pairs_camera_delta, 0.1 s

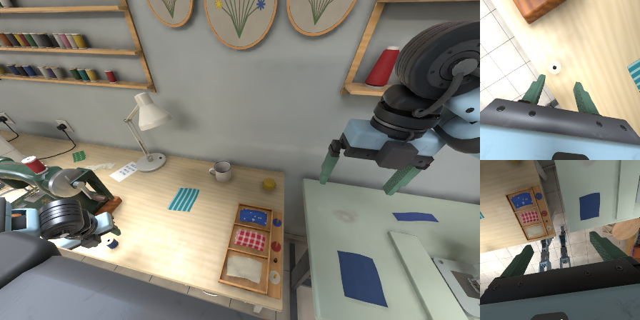R 231 44 318, 0 76 65, 97 15 -17, 110. L -458 265 548, -15 60 78, 82 -36 43, 56. Base. Camera 652, 0 -76 -65

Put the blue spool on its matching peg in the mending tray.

R: position x=+0 y=+0 z=+1 | L: position x=-18 y=+11 z=+9 rotation rx=+0.3 ry=+0.7 rz=+1.0 | base forward=+0 left=+0 turn_left=+0.0
